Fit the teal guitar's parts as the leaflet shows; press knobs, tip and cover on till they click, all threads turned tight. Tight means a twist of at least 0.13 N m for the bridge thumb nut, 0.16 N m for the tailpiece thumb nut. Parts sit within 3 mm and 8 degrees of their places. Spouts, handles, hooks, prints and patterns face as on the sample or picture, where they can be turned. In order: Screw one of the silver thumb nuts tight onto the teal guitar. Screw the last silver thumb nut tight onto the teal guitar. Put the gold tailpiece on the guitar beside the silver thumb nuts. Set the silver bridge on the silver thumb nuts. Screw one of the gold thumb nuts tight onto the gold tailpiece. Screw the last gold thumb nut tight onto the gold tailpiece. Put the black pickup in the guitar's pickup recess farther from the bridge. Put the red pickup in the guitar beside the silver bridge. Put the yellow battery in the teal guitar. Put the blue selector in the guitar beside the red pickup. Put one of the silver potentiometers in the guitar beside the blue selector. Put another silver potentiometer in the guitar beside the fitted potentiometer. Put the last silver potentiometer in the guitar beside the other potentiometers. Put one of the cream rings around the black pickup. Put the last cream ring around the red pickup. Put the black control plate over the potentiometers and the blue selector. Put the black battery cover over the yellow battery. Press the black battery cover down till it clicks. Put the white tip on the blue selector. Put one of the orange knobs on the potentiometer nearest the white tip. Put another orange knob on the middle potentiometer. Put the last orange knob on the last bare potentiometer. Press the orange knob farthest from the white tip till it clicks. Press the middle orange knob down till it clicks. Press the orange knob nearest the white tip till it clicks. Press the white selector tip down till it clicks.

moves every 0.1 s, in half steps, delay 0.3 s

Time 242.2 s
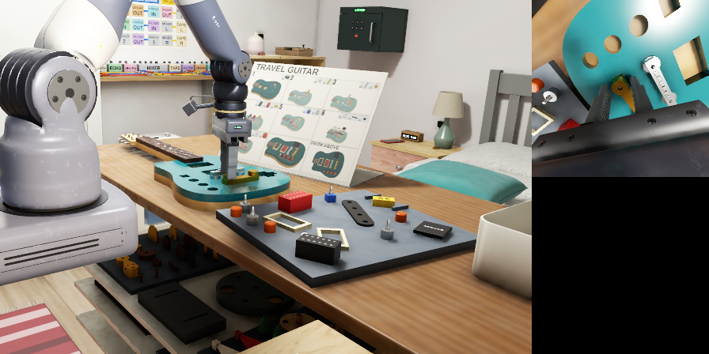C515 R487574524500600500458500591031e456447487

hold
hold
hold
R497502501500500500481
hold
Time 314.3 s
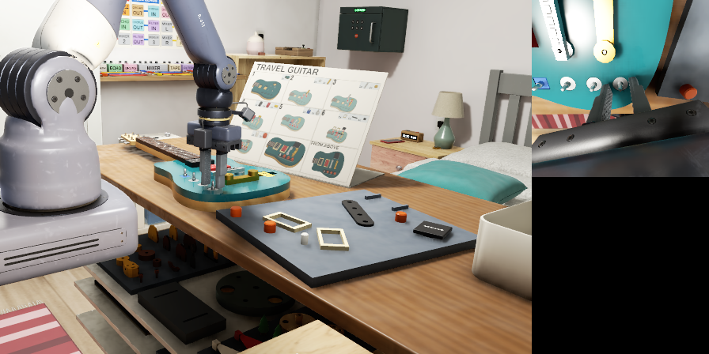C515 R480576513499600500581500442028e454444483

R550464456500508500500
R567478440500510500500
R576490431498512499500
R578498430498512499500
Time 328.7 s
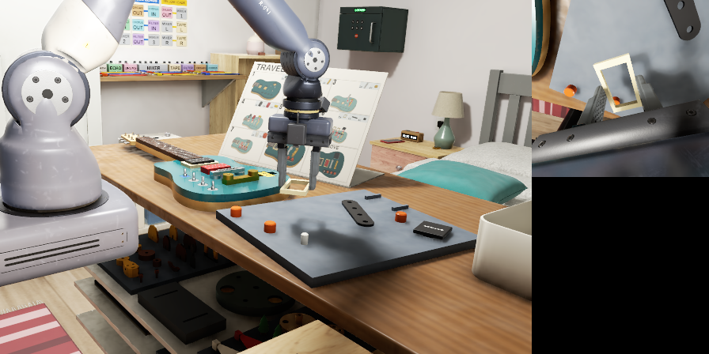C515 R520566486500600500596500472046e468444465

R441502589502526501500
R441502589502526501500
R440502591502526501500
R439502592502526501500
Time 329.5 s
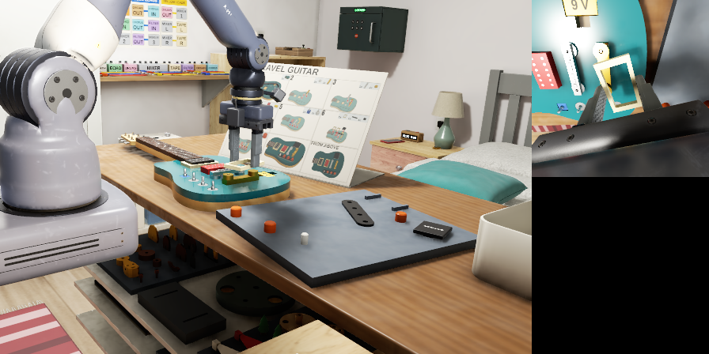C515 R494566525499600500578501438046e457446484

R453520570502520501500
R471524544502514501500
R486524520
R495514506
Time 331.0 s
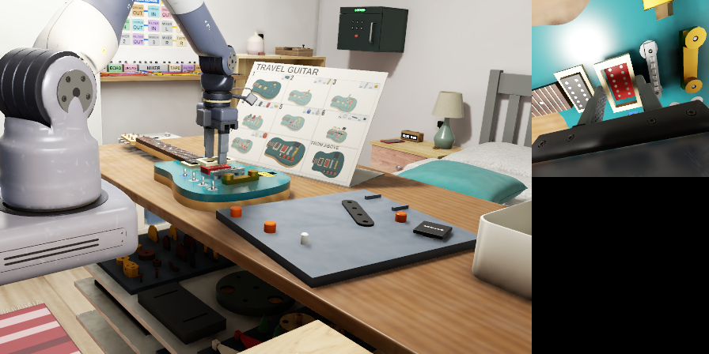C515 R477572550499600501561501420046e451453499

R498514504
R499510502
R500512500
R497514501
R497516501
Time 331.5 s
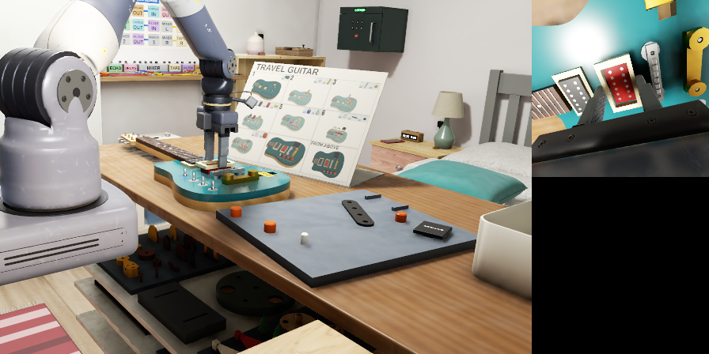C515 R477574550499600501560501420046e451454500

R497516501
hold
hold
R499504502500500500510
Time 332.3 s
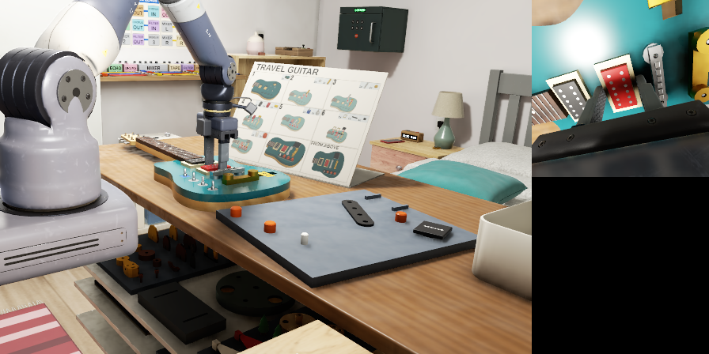C515 R478577550499600501560501420052e452456502

R497490501
R501476498498498499500
R515460488498492499500
R535452475500486500500
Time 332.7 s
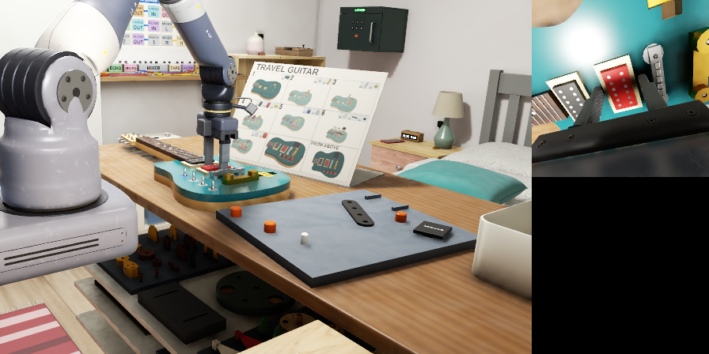C515 R478577550499600501560501420054e452456502

R557462459500478500500
R574478448500472500500
R582490445500468500500
R583498444498468499500
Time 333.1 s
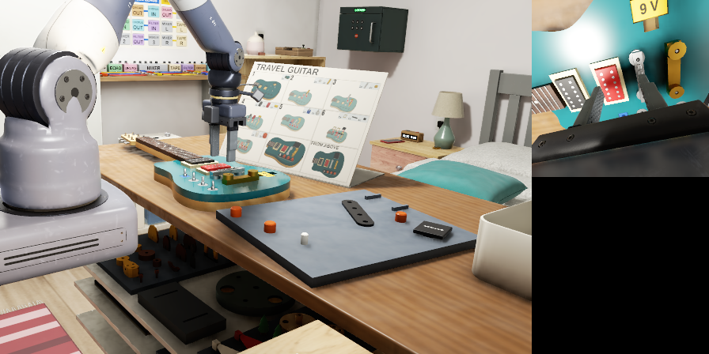C515 R483568546499600501566501425054e452452497

R581502443499468497500
R584502442499468497500
R584500442498466499500
R581502443498468499500
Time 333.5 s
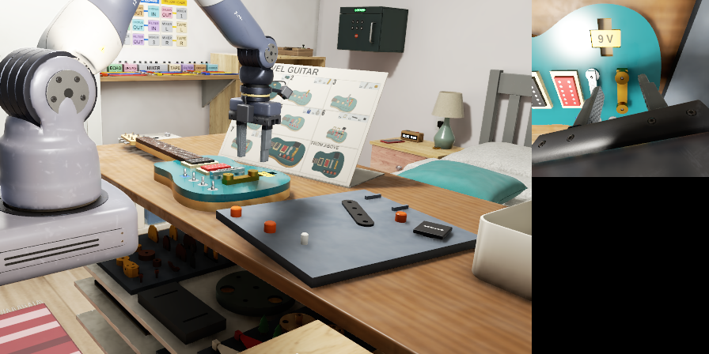C515 R502566534499600500582501443054e460451489

R583502444500468500500
R584502442500466500500
R582502441499468497500
R581502443499468497500
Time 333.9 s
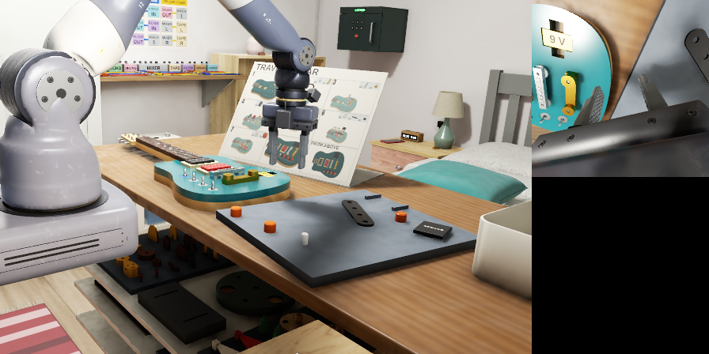C515 R521566521499600500594501465054e469452483

R581508443498468499500
R580518444498468499500
R566534455500474500500
R550546465500480500500
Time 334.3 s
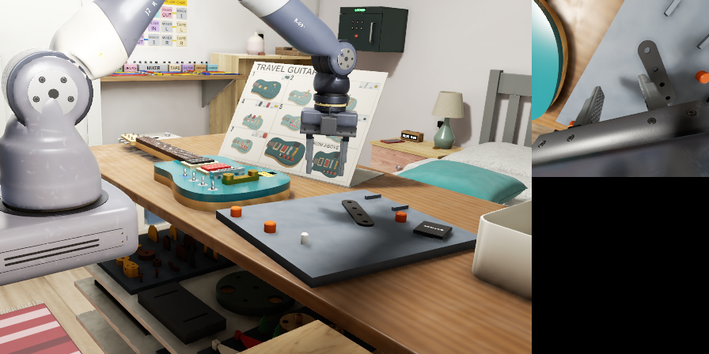C515 R540566508499600500599501490054e479457477

R526542480499488497500
R508530493
R498516499
R497506501
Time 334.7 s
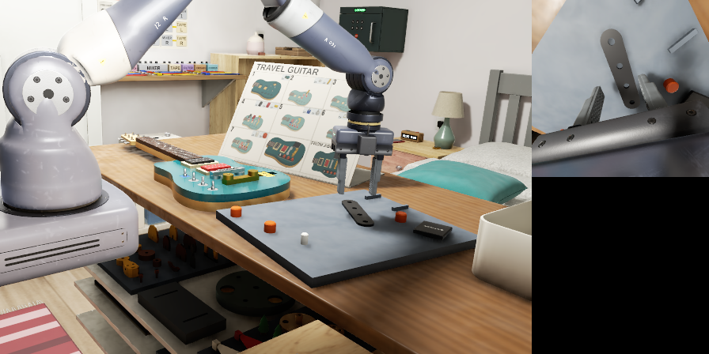C515 R554574499498600500600502508054e489465473

hold
hold
hold
hold
R497500501
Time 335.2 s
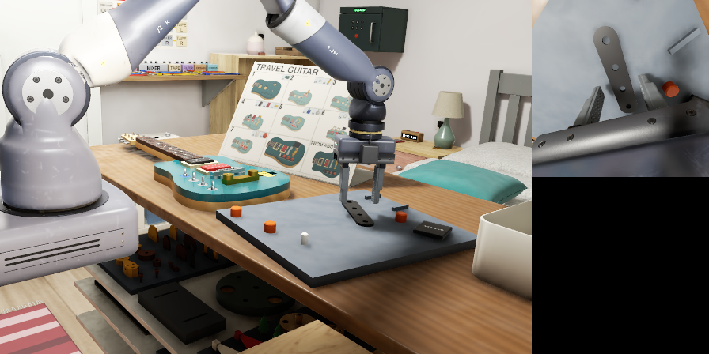C515 R554577498500600500600500508054e491467473

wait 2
R496512503500500500494
R495524504
R495528504
R497524501
R496516500
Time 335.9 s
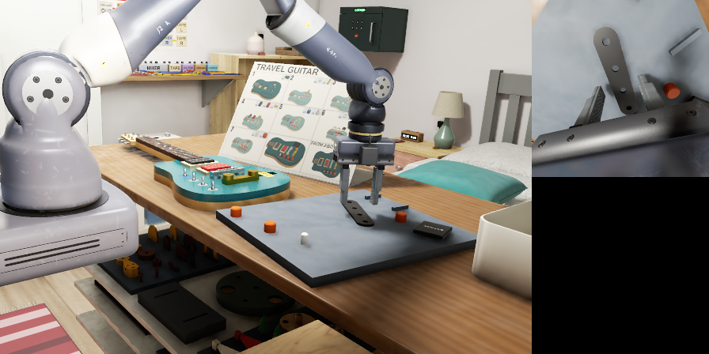C515 R554578499499600500600501508048e492468474

hold
R497500501
hold
R498500499500500500478
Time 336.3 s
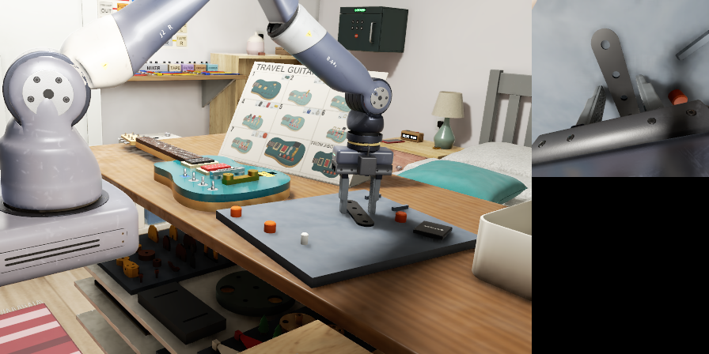C515 R554583499499600500600501508048e493470475

hold
hold
hold
hold
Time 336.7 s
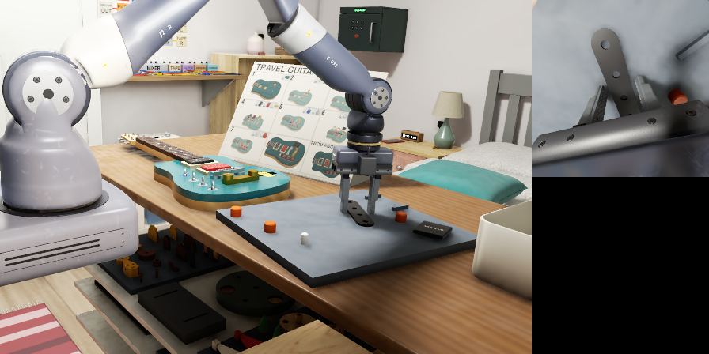C515 R554582499499600500600501508040e493470475

hold
R497500501
R497488501
R495472502500498500500
R481450506500496500500
R462434512500494500500
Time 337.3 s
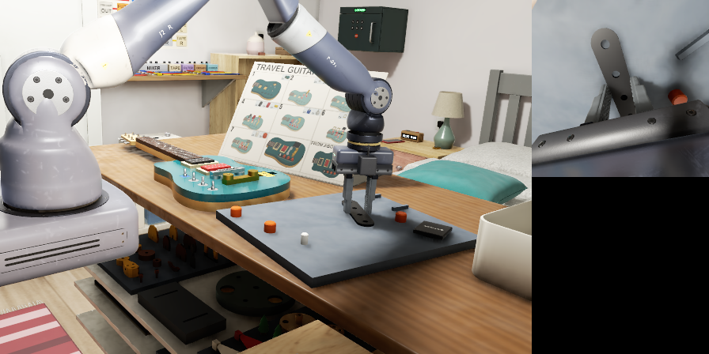C515 R554582499499600500600501508032e493470475

R434440520500488500500
R411462529500484500500
R398480533500480500500
R394492536500480500500
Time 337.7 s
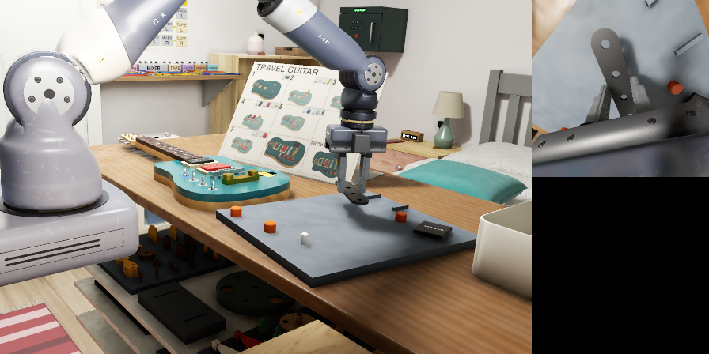C515 R548570501500600500599500512032e487463474

R392500535500480500500
R393502533499480502500
R393502533499480502500
R395502534500480500500
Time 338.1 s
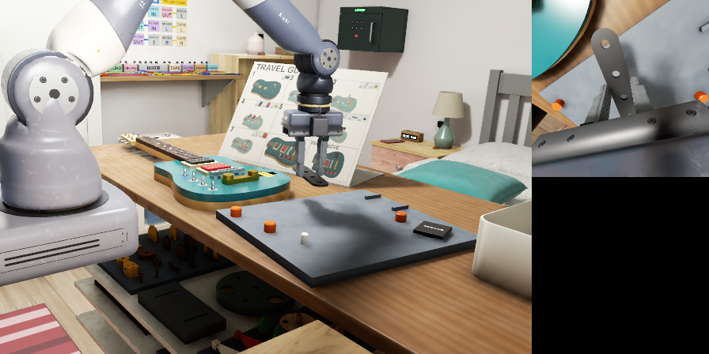C515 R526566507500600500596500527032e474452476

R394502536502480501500
R395500534502480501500
R395502534500480500500
R395506534499480502500
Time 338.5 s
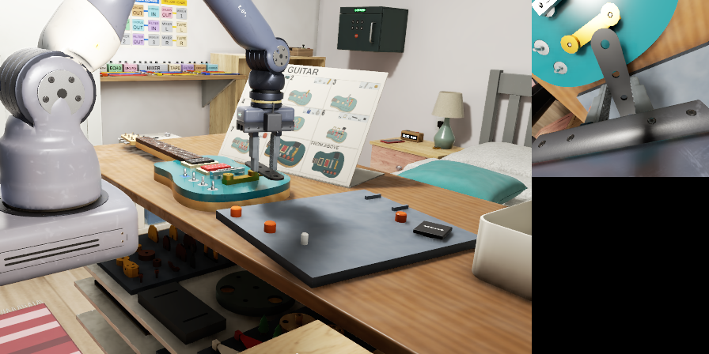C515 R503566514500600500591500542032e462446478

R405510532501482503500
R416516529502486501500
R445520519500490500500
R472522510
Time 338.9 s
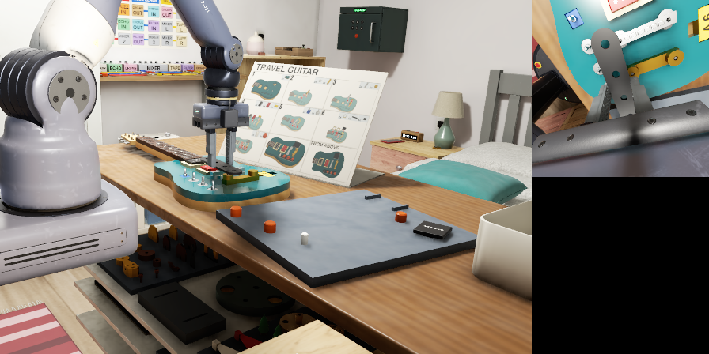C515 R480567521500600500584500555032e451442481

R488516505
R495506502500498500500
hold
R499502502500500500500
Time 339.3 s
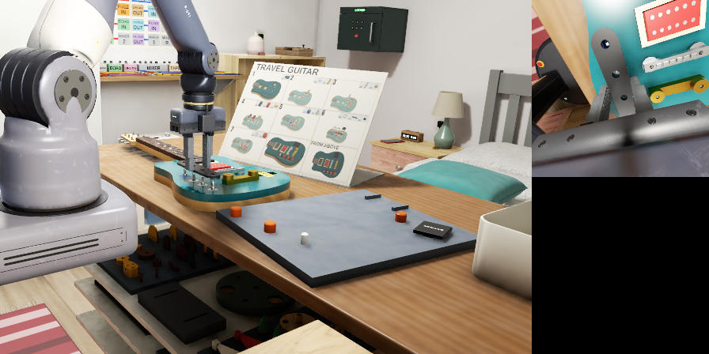C515 R470571525500600500580500560032e446443485

hold
R502506501
R503508499500502500500
R501508498
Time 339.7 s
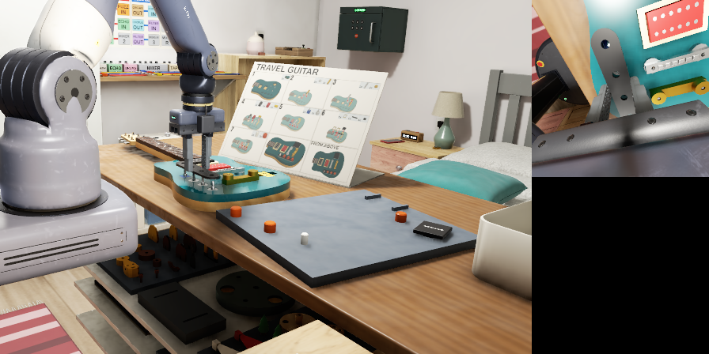C515 R470571525500600500580500560032e446443486

hold
hold
R499500502
hold
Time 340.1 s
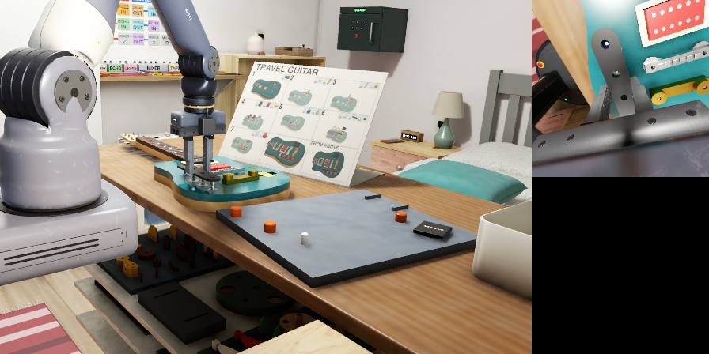C515 R470572524500600500580500560032e447444486

R499504502
R499508502
R499512502
R497514501
R497516501
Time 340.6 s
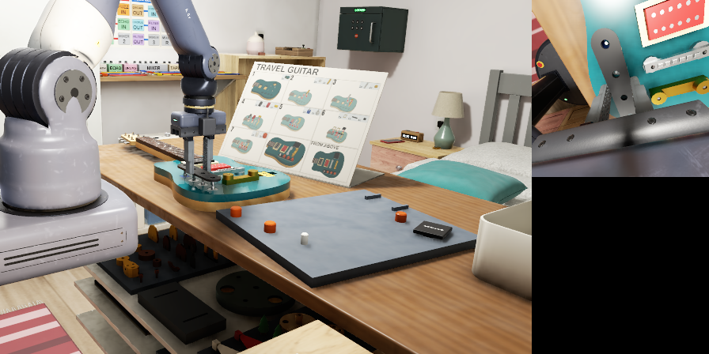C515 R470572524500600500580500560032e447444486

R497518501
R499516502
R497514501
hold
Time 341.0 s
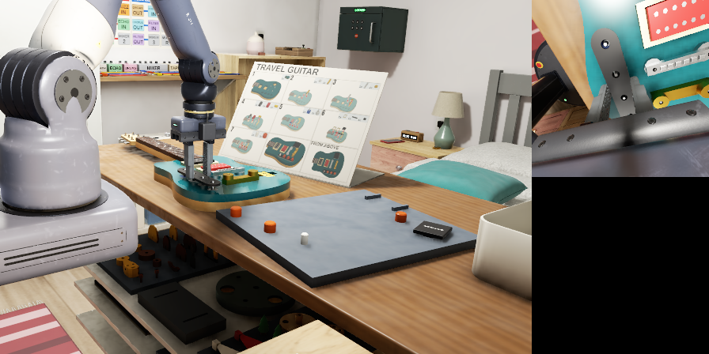C515 R470575524500600500580500560032e448445488

R497504501
hold
hold
hold
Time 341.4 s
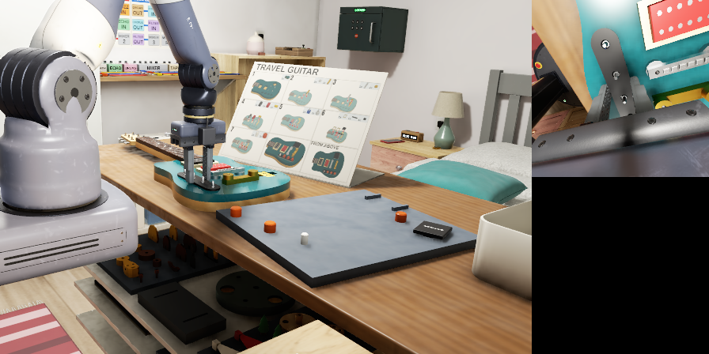C515 R470577524500600500580500560032e449446490

R499502502
hold
R499504502
hold
hold
R499502502500500500521
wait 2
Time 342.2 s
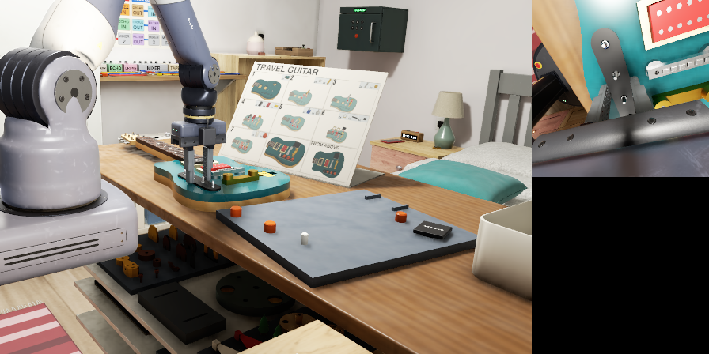C515 R471577524500600500580500560032e449446490

R497502501
R497500501
R497488501
R503474499500502500500
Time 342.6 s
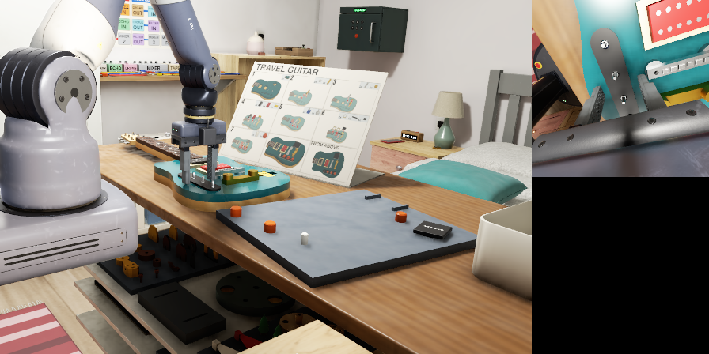C515 R471577524500600500580500560053e449446490

R523460489500516500500
R548452480500534500500
R573464468500554500500
R588482460498566499500
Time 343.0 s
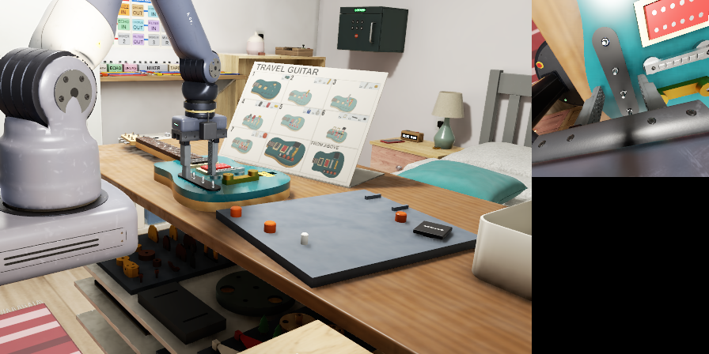C515 R472573524500600500581500558053e448445488

R596494457498570499500
R599500456498572499500
R599502456498572499500
R600502454498572499500
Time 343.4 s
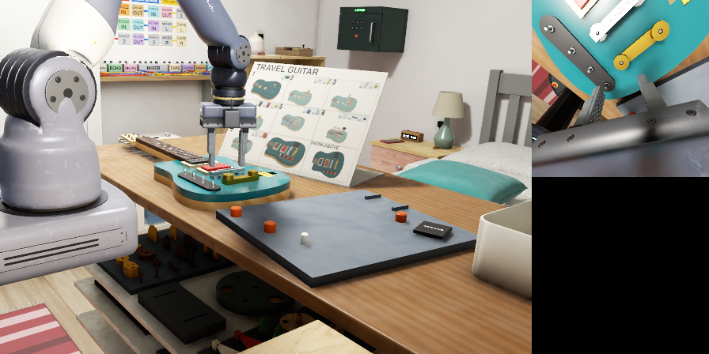C515 R489566516499600500598501519053e452442479

R600502454501572498500
R599502456501572498500
R597502455498572499500
R596502457498570499500
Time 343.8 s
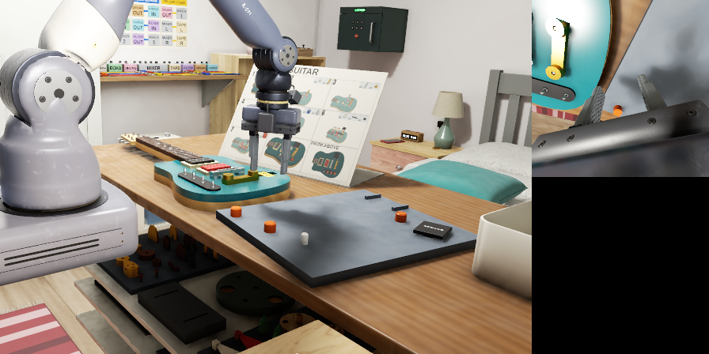C515 R511566507499600500594501465053e463445475

R599502456499570497500
R599500456499572497500
R597500455498572499500
R597502455498572499500
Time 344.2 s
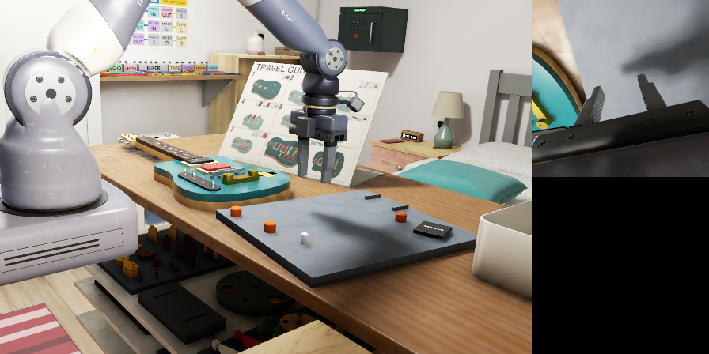C515 R534566497499600500561501421053e475451471

R599502456499572497500
R596502457501570498500
R594506456501570498500
R592516457499570497500
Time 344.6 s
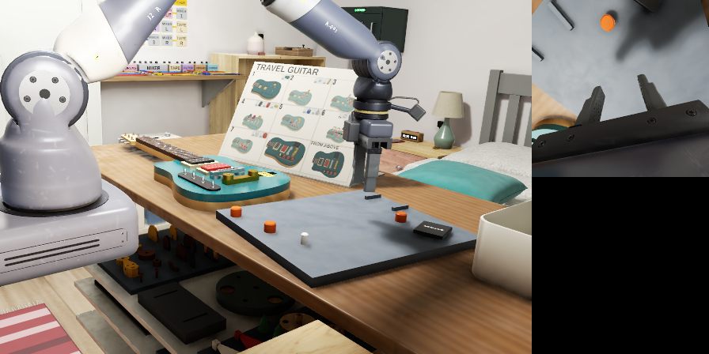C515 R556566487499600500510500401053e487460467

R580532462498562499500
R562544471498548499500
R536544482499528497500
R512534495501510498500
